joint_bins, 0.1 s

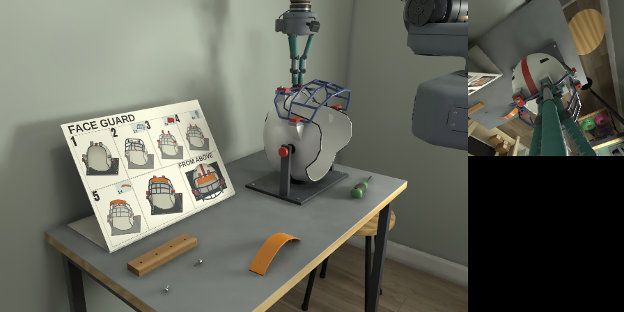R joints 29 -2 59 41 -29 95 -69, 641 -302 313, -1 1 -100, 23 -97 -1, 8. Torso joints 844. Camera -15 760 472, 62 -72 -31, -76 -65 0

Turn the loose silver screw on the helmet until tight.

123 134 128 127 128 129 168 0 128
